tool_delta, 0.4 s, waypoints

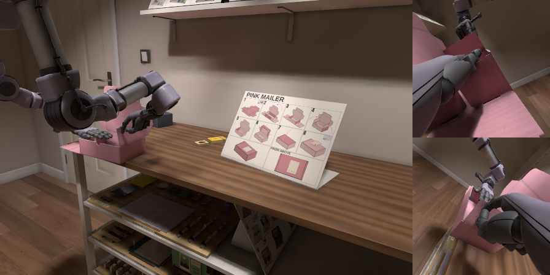R -257 305 993, -20 97 14, -78 -24 58, 0, tips 33 78 94, 27 111 121, 5 41 64, -11 37 59, -27 36 54. L -489 415 1146, 41 83 -38, -77 54 35, 29, tips 54 -104 74, 30 -144 97, 5 -153 103, -20 -144 97, -44 -121 86. Base. Camera 1217, 1 29 96, 100 -2 0

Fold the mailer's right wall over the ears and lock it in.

R499529523500501498500i500501500m500500500r500500500l500500500 L503503505500502498501t500500501i500500500m500499499r500500500l500500501 B500500500
